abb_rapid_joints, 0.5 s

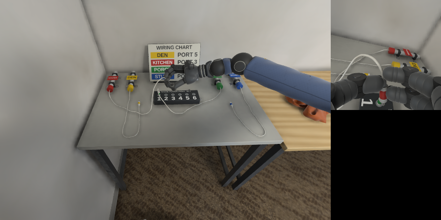R joints 71 48 -75 109 -30 16 144, 778 38 169, 13 93 -35, 97 -4 25, 0, tips 0 -14 159, 15 5 160, -15 11 160. Torso joints 646. Camera 136 -2 621, 68 4 -73, 6 -100 0
MoveAbsJ [70.6,47.6,-75.4,108.7,-30.4,15.6,144.4], vmax, fine, tool0;
g_MoveTo 0.0;
Set_thumb [0.0,-14.3,158.6];
Set_index [15.2,4.9,159.7];
Set_middle [-15.2,11.2,160.3];
Set_torso [645.9];

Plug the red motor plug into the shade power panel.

MoveAbsJ [52.8,51.1,-70.3,108.9,-9.5,9.9,152.6], vmax, fine, tool0;
g_MoveTo 0.5;
Set_thumb [0.0,-9.1,155.8];
Set_index [15.2,1.1,157.3];
Set_middle [-15.2,5.5,157.8];
